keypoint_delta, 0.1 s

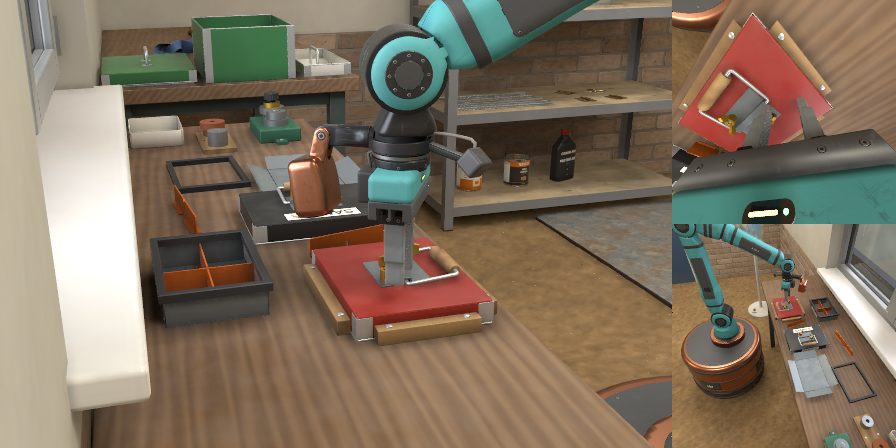R 66 357 851, 0 100 0, -28 0 -96, 37. Camera 421, 0 34 94, 100 1 0

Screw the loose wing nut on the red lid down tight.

R476500493493500497509500502
